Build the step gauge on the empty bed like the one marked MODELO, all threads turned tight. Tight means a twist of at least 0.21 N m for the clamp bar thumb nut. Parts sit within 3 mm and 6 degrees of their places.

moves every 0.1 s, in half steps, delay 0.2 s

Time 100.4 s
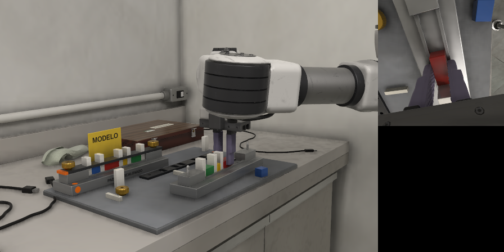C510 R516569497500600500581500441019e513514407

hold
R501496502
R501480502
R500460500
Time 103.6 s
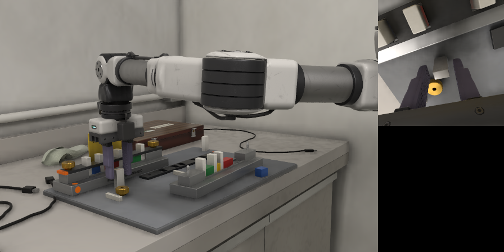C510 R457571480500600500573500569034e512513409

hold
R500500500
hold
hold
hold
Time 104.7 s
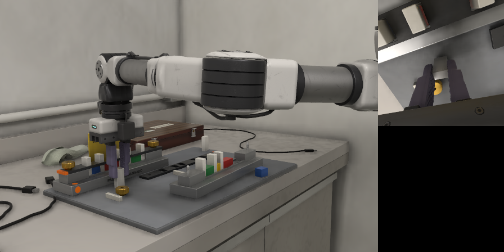C510 R457569480500600500574500568019e513511409

R599442535498560501500e510472488
R613454541497570499500e507480492
R621466543499574498500e504484498
R624476544499576498500e498494505
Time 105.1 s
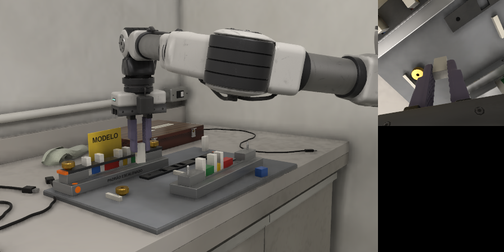C510 R474556487499600500593501536019e515505406

R624486544499576498500e494498514
R622496545499576498500e489506522
R617512543499572498500e484512531
R603526539500564500500e483518533
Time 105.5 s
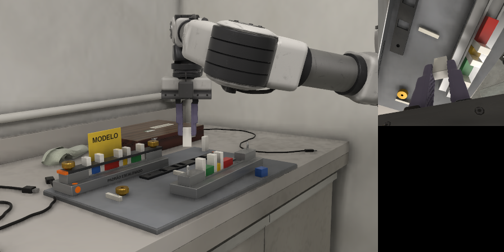C510 R501551496500600500598500480019e514504409

R569534525500544500500e488518524
R536534513501522497500
R514522506501508497500
hold
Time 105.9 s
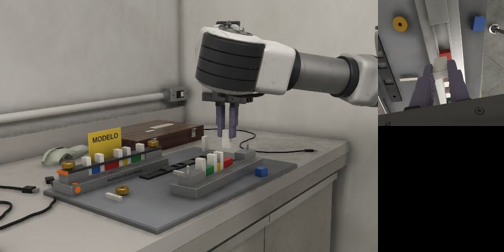C510 R520556503499600500582500443019e511507414

R500500500
R500498500500500500500
R500500500
R500508500
R499516498
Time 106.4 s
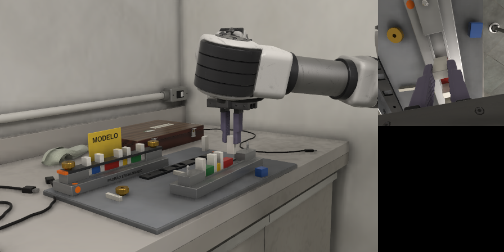C510 R521558504500600500581500442019e511508414

R497520499
R499522498
R499520498
R499516498
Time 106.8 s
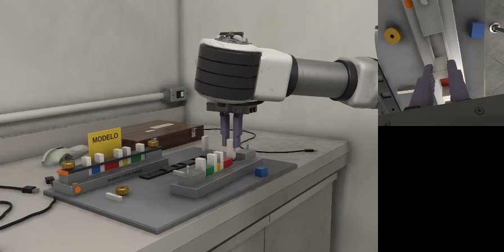C510 R520562503500600500581500442019e511511414

R499512498
R499510498
hold
hold
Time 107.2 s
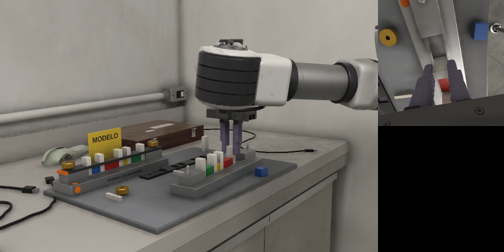C510 R520565503500600500581500442019e511512413

R500500500500500500500
hold
hold
hold
R500500500500500500513
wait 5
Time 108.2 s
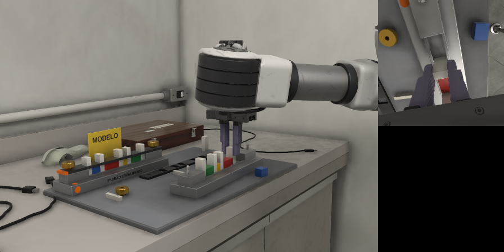C510 R520565503500600501581500442024e511512413

R500494500
R500482500498500501500
R504468498498502501500
R513462495500506500500
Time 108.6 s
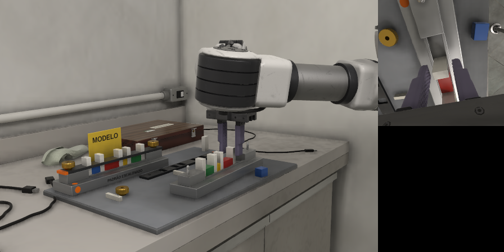C510 R520564503500600500581500442032e511511414

R533468490500512500503
R560488485500520500500e504488498
R572514483500524500500
R566542484500522500500
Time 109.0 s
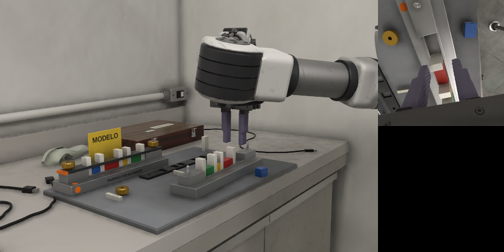C510 R526557502500600500577500436032e511508413

R545554488499514498500
R522548495499508498500
R508534498
R502516499
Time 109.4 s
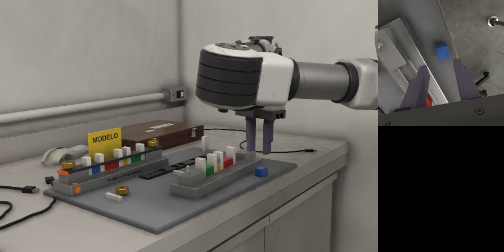C510 R538566499500600500568500426035e511514413

hold
hold
R503508505
R505518509
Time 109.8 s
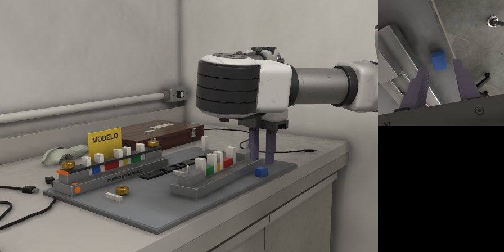C510 R538569499500600500567500426035e511515413

R504524507
R502526504e498508501
R500524500e501502502
R500518500e500504500
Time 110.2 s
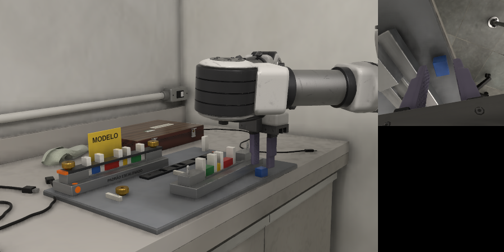C510 R539573500501600500567499426035e510517415

hold
hold
R500500500500500500475
hold
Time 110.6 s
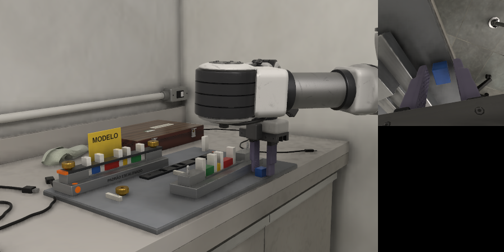C510 R539576500500600500567500426035e510517415

hold
hold
hold
hold
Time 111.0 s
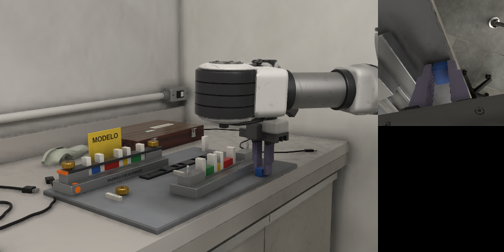C510 R539576500500600500567499426019e510517415

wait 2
R500478500
R496454502500498500500
R479428511500492500500
R459412521500484500500
R443422529500476500500e498454514
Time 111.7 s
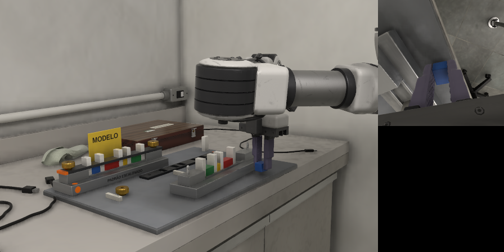C510 R538569500500600500568500427019e510513415

R438448532500474500500
R453484526500482500500
R472512516501490502500
R488514506
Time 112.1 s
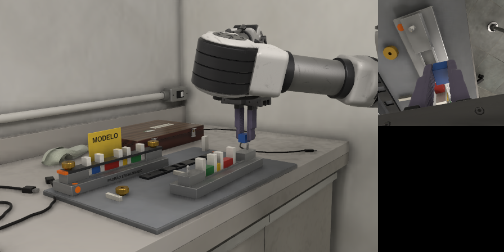C510 R526555507501600500579499439019e510507419

R496504502500498500500
R500500500
hold
R500502500
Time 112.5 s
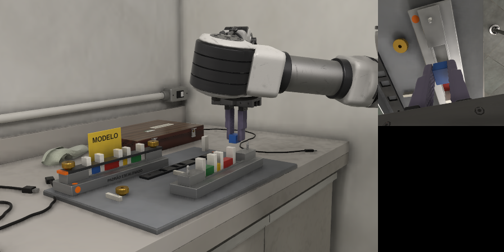C510 R524557508500600500581500442019e509508420

R500512500
R500524500500502500500
R500532500
R500536500
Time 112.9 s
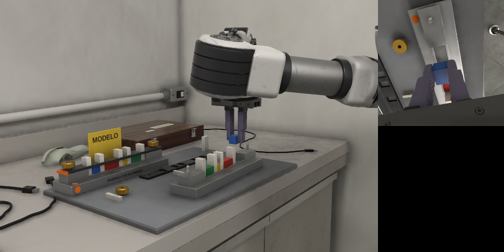C510 R524559508500600500581500442019e509509419

R497532499e500510496
R499526498
R499520498
R499516498
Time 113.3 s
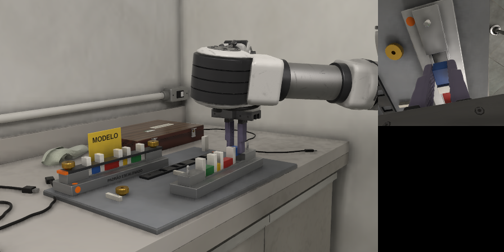C510 R523566508500600500581500441019e509512419

R499512498
R499510498
hold
hold
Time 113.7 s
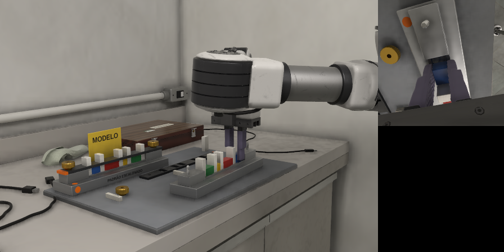C510 R524570508500600500581500441019e509514419

hold
R499500498500500500513
hold
hold
hold
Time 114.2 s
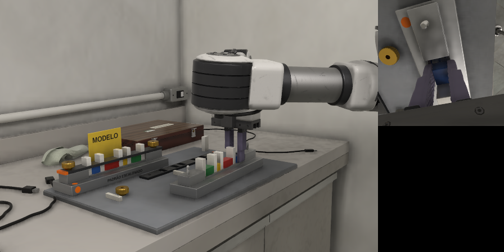C510 R524570508500600500581500441022e509514419

hold
hold
R500488500
R500470500
R498456505500504500500
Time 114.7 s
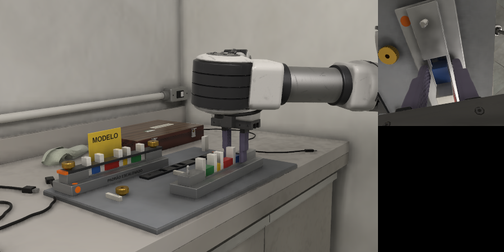C510 R523570507500600500581500441032e509514418

R496448513500510500500
R491452536500526500503e493474539
R484466565500548500500e487484567
R478482588500566500500e486492591
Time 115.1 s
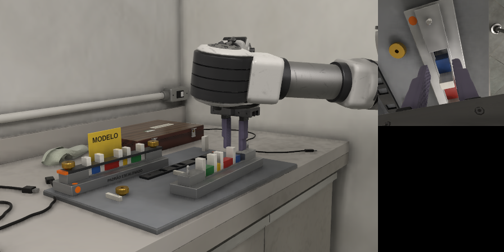C510 R523560510500600500577500436032e508509423

R474492599500574500500
R472498602501576502503
R472504602501576502500
R473510604501578502500e506506598
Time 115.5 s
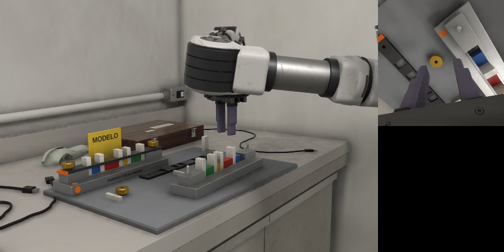C510 R518556529501600500537499407035e506509443

R473512604501578502500e512504597
R472514600501574502500e517506595
R474518594501570502500e522508586
R479520576503558501500
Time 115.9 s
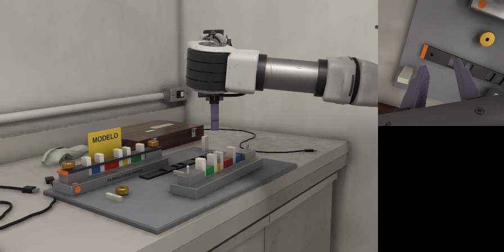C510 R512558551501600499480499402035e508511465

R485520553503540501500
R490514530501522502500
hold
R498502501
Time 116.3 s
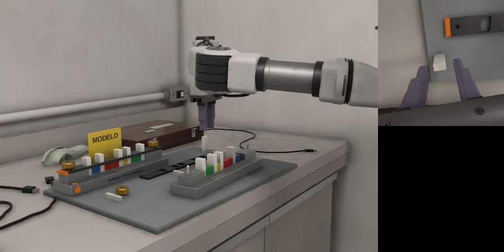C510 R508562566501600500445500416035e512513477

hold
hold
R497512499
R495522498
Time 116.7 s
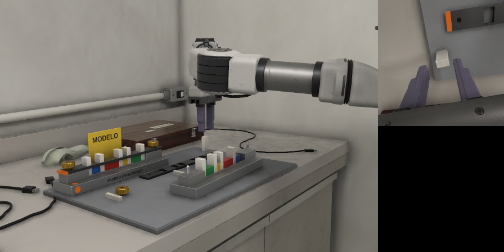C510 R507563566500600500444500417035e512513477

R495530498
R496532502
R498528501
R500520500
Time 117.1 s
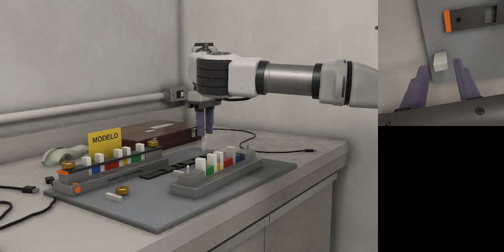C510 R506568566500600500444500417035e512516477

R500510500
hold
hold
R500500500500500500475
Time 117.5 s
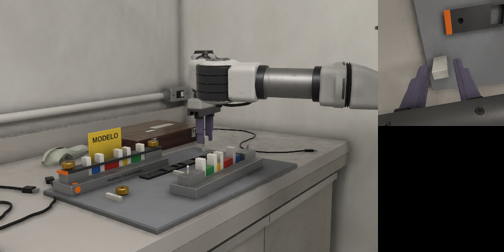C510 R506571566500600500444500417035e512518476

hold
hold
hold
hold
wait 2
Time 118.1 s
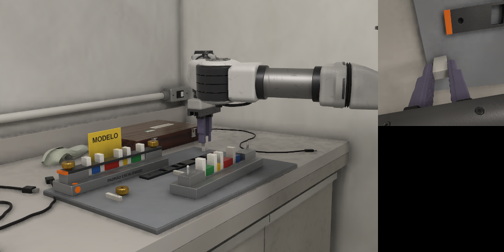C510 R506571566500600500444500417019e512518476

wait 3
R503484492500496500500e497484490
R508470480500486500500
R515462454500464500500
R522462430502444499500
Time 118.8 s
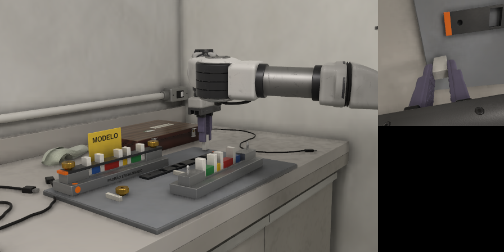C510 R507568564500600500448500415019e511515474

R529464411500432500500e479480416
R533468402499424498500e483482410
R535474401499420498500e488482407
R534478399499420498500
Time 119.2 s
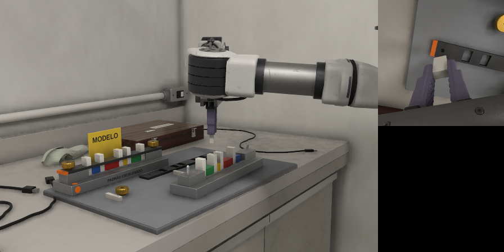C510 R513560547499600501494501400019e507512457

R534480399499420498500
R534484399499420498500e504484408
R532492405499424498500e509486412
R529500416499432498500e512490418
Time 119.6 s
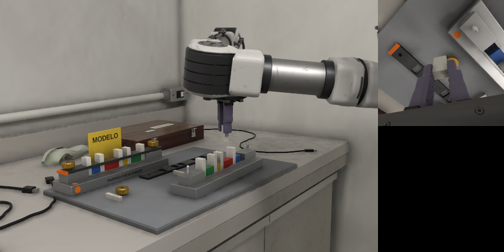C510 R520556525499600501551501414019e506509436

R520510438499450498500
R514516461499468498500
R507512483499484498500
R502504495
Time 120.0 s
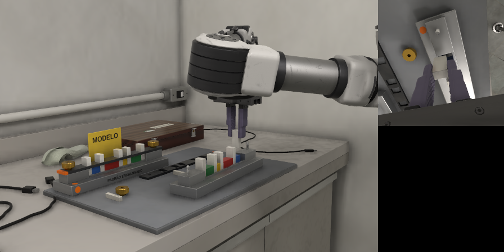C510 R525558511500600500580500440019e508508423

hold
hold
R500504500
R499508498
R499510498
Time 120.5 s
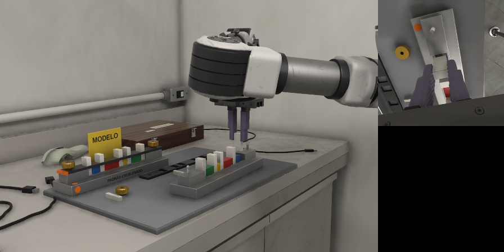C510 R526558511500600500581500442019e508509422

R500510500
R500512500
R498512501
R498510501
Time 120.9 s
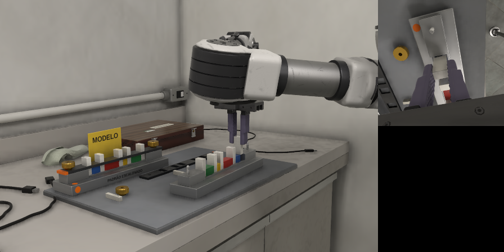C510 R526561510500600500581500442019e508510422

R500510500
R500512500
R500512500
R500510500
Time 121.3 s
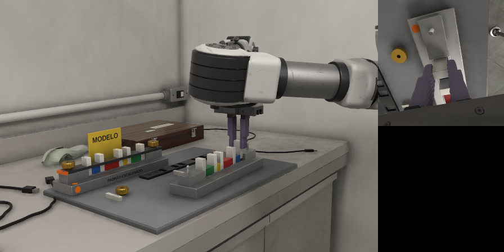C510 R525563510500600500581500442019e508512422

R500508500
R500506500
R500504500
hold
